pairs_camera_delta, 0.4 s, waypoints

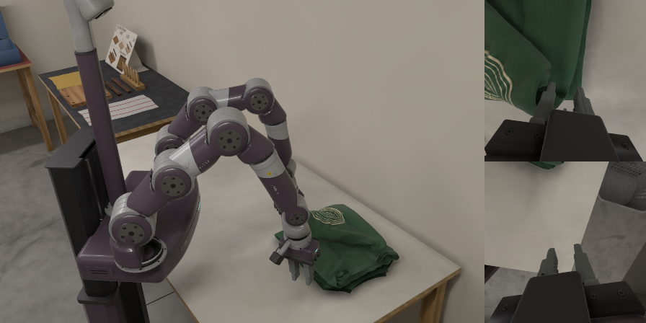R 162 308 1293, 15 85 50, 83 17 -53, 30. L 171 214 1665, 15 84 52, -93 29 -21, 33. Base. Camera 1137, -6 -86 -50

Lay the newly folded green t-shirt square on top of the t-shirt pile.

R: position x=-1 y=+0 z=+0 | L: position x=+20 y=+12 z=+20 rotation rx=+5.2 ry=+7.1 rz=-13.4 grip=+3 | base forward=+0 left=+0 turn_left=+0.0
